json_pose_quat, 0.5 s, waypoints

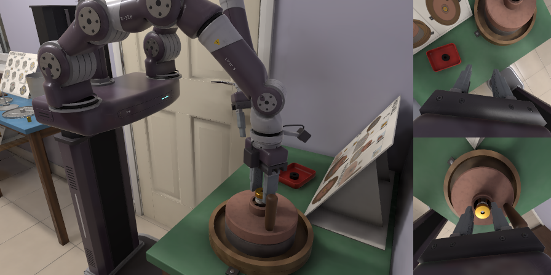R 551 -102 131, 0 0 -100, 81 -59 0, 41. L 437 116 175, 26 -28 -92, -74 -67 -1, 46. Base. Camera 717 -645 515, -46 79 -41, 87 49 -1
{"right": {"position": [0.551, -0.102, 0.131], "rotation": [0.002, 0.892, 0.452, 0.001], "gripper": 0.041}, "left": {"position": [0.437, 0.116, 0.175], "rotation": [0.075, 0.897, -0.397, 0.181], "gripper": 0.046}, "base": [0.000, 0.000, 0.000]}

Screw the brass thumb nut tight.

{"right": {"rotation": [0.001, 0.515, 0.857, 0.001]}, "left": {"position": [0.437, 0.117, 0.175]}}
